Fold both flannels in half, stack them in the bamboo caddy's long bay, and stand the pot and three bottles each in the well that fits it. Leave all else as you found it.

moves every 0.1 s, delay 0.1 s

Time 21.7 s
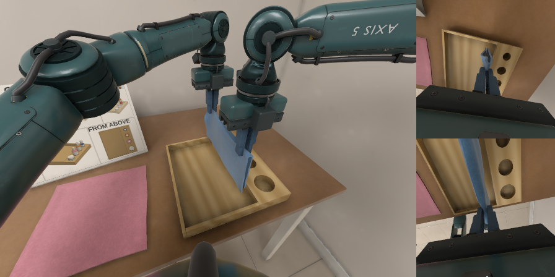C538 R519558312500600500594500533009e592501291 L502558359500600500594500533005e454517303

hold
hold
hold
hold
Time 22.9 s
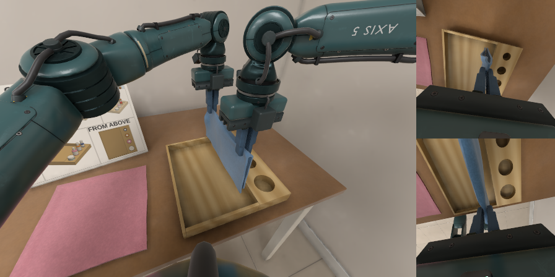C538 R519558312500600500594500533009e592501291 L502558359500600500594500533005e454517303

hold
R503506500 L503506500
R505512499 L505512499
R505519498 L505519498
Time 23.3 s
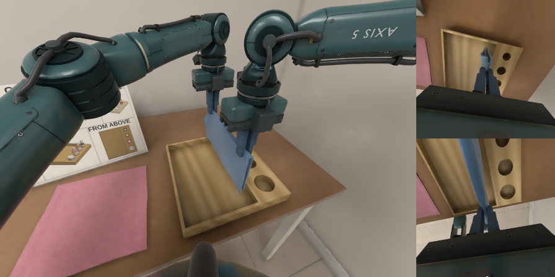C538 R520560312500600500594500533009e592501291 L503560359500600500594500533005e454517303

R501523497 L501523497500499500500
R495526495501499498500 L495527496500499499500
R489527494501499497500e485501510 L490527495501499497500
R483526492501500496500 L483526494502500495500
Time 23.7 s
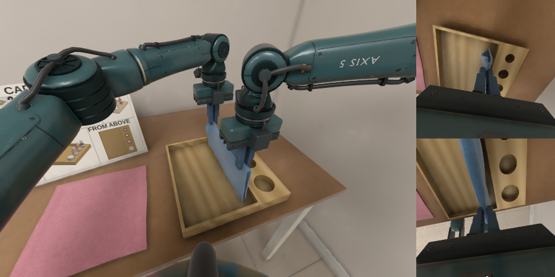C538 R519570310501600501594498534009e592505293 L503570357501600500594499534005e450521305

R479524492502500495500 L479524493502500494500
R476523491503500493500 L476523492502500493500e455507498
R476522492503500493500 L476522492502500493500
R476521492502500493500 L476521491502500493500
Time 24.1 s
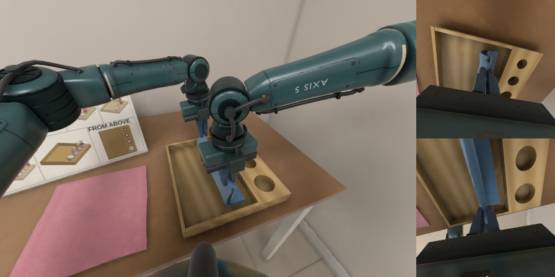C538 R511580307510599504594489534009e579504299 L494580354510599504594490534005e432525305

R477520492502500493500 L478521492502500492500
R479519492502500493500e457501506 L479519493503500492500
R480518493503500493500 L480518494503500493500
R482515494503500494500 L482515494502500494500
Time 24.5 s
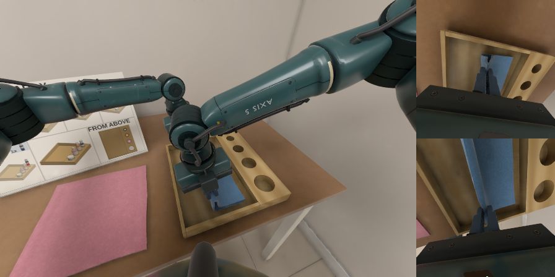C538 R501589303521598507592478533009e561505303 L485589350521598508592478533005e415530301

R485513495502499495500 L485514495502500494500
R488510496501499496500 L488510496502500495500
R491508496501500497500 L491508497501500497500
L496504498500500498500
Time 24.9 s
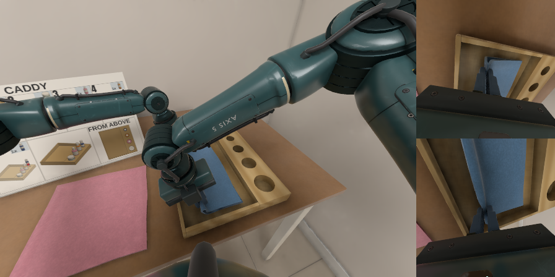C538 R495594301528595510590470533009e547507303 L478594348528595511590470532005e404535297

R499501499
R500500500
hold
R500500500500500500517 L500500501500500500521
hold
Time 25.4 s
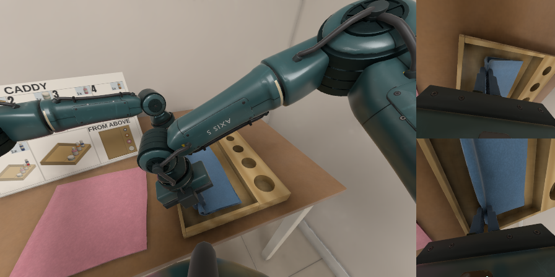C538 R494595301529595511590469532009e545508303 L478595348529595510589469532005e403536296

hold
hold
hold
hold
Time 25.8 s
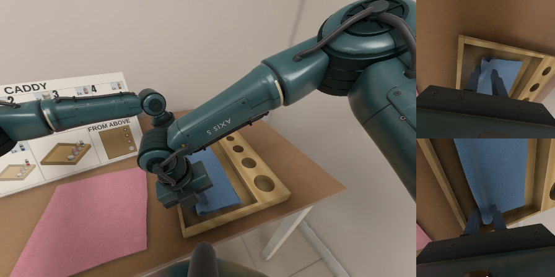C538 R495595301529595511590469532026e545508303 L478595348529595510589469532026e403536296

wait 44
R500499500 L500499500
R499495500499500501500 L498495499500500502500
R497489499499500503505 L497489498499500503506
R493483497498500505500 L494482497498500505500
R489478495498500507512 L489477495498500507513
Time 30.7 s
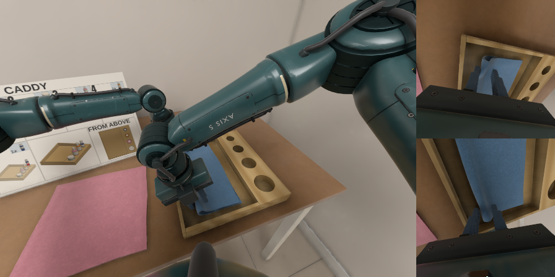C538 R494592300526596510590472533031e546507303 L477592347526596509590472533031e403534296

R484472491497500508500 L484472490497500508500e498479495
R479469487497500509508 L480470487497500508508e496477493
R474467484497501509500 L474468484497500509500
R471468483497501509503 L471468481496500510503
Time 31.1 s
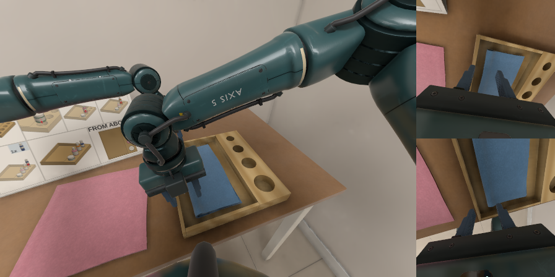C538 R486580296514599505593485533047e550504302 L470580343515599506593484533047e402526294

R472470483497500508500e493490493 L473470482496500509500
R476473485497500507500 L476474484497501507500
R480479488498500506500 L481479487498501506500
R486486491499500504500 L486485491499500504500
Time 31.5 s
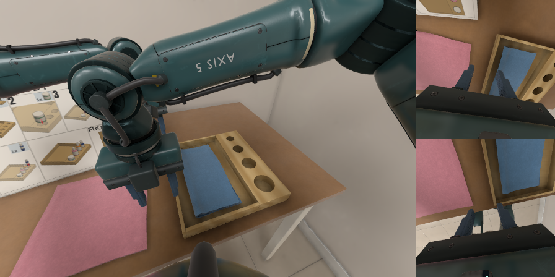C538 R475568289503600501594497533050e548500299 L458568336503600501594497533050e398519289

R493492495499500503500 L493492495499500502500
L498497498499500501500
L500500500
hold
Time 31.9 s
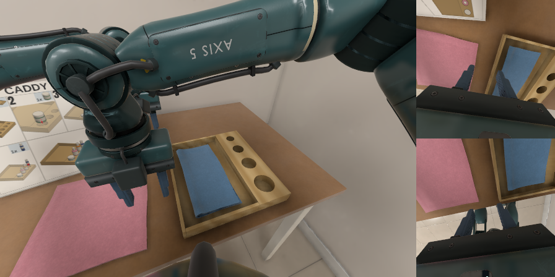C538 R473565287500600500594500533050e547499298 L456565334500600500594500533050e397518287

hold
hold
B499502500
B498506500
B496512500
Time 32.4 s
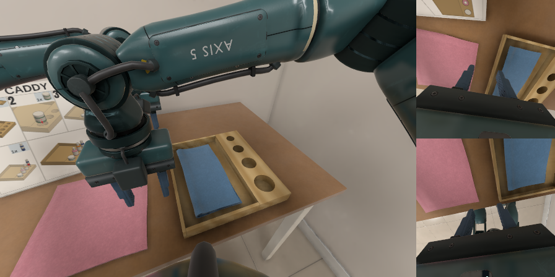C538 R473565287500600500594500533050e547499298 L456565334500600500594500533050e397518288

B494519501
L499500500 B492525501
B491530501
R499500500 B490532500
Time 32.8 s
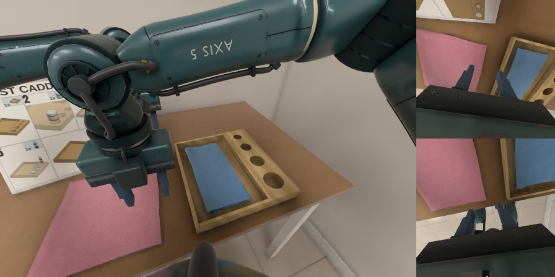C538 R473565287500600500594500534050e548499299 L456565334500600500594500533050e399518288

B489534501
B489535501
B489535501
B490533501
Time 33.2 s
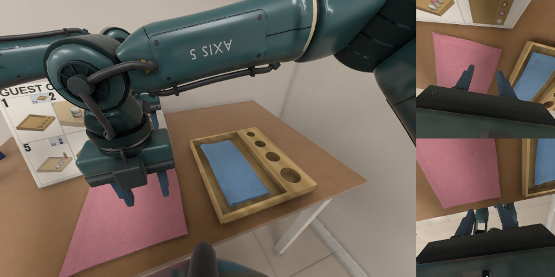C538 R473565287500600500594500534050e549499299 L456565334500600500594500533050e399518288

B491530501
B492525500
B493520500
B495514500
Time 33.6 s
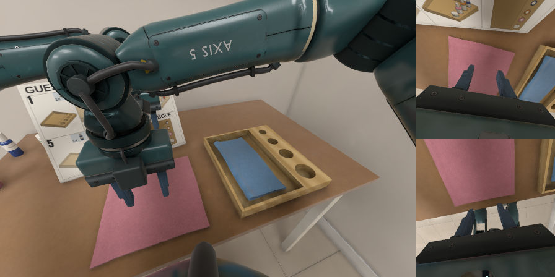C538 R473565287500600500594500533050e548499299 L456565334500600500594500533050e398518288

B498507501
hold
hold
hold
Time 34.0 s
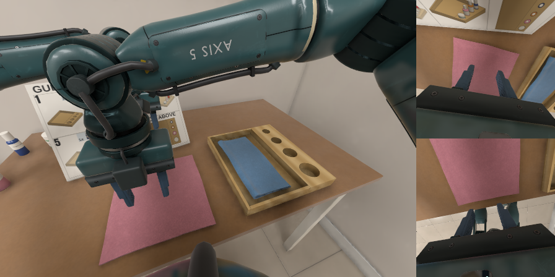C538 R472565287500600500594500533050e547499298 L456565334500600500594500533050e397518287

hold
hold
R500508500 L500509500
R500518500 L500519501
R499530500 L499530501
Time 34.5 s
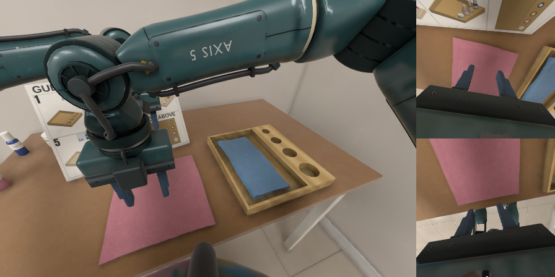C538 R472566287500600500594500533050e546499299 L456566334500600500594500533050e397518288

R499537501500501500500 L499537502
R499543501 L499544501500501500500
R499545500e489516506 L499546502e498517504
R499542500e488514505 L499542501e499515503
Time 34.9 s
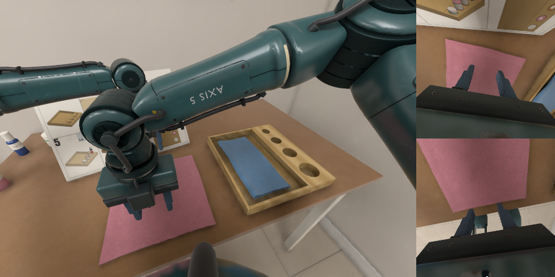C538 R472581287500600500595500533050e544506302 L456581334500600500594500533050e396525289

R499535500500501500500 L500535501e500514503
R500529500 L500529501e501511503
R500521500 L500522501e502509503
R500514500 L500515500
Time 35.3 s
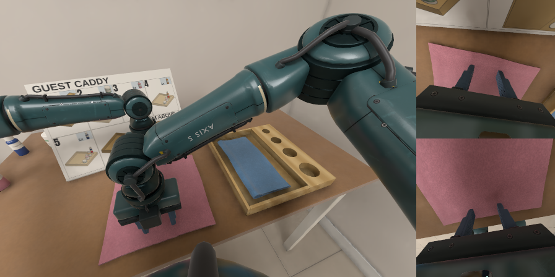C538 R472597288500600500595500532050e539512303 L455597335500600500595500532050e396531290

R500510500 L500510500
R500505500 L500504500
R500505500 L500504500
hold
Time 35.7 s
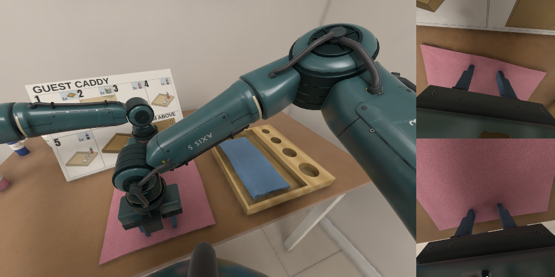C538 R472600288500600500595500532050e538513304 L455601335500600500595500532050e396533291

hold
R500505500499500500490 L500504500500500500490
R500505500499500500490 L500504500500500500490
R500505500500499500490 L499504500499500500490
R499505500500499501490 L499504500499500500490
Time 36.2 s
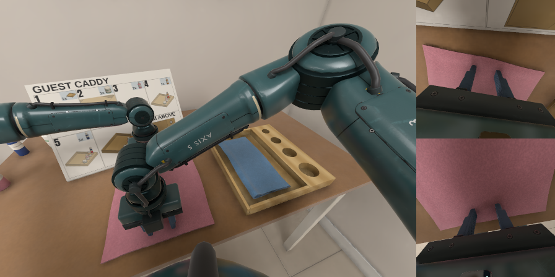C538 R472600288500600500595499532042e538513304 L455601335500600501595500532038e396533291

R499505499499500501490 L499504500500500500490
R500505499499500500490 L500504500500500500490
R499505499499500500490 L499504499499500500490
R499505499499500500490 L499504500499500500490
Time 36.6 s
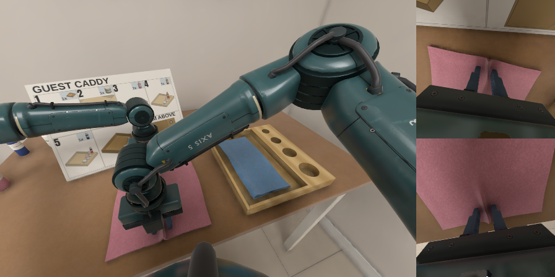C538 R472600288500600501595500532025e538513304 L455601335500600501595500532021e396533291

R500505499499500500490 L499504500499500500490
R500505500500500500491 L499504500500500500492
R500505500500500500491 L499504499500500500494
R500505500500499500495
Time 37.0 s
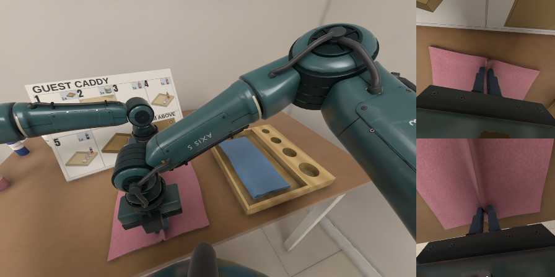C538 R472600288500600501595500532008e538513304 L456601335500600501595500532006e396533291

hold
R500505500499500500500
hold
L498504499499500500490
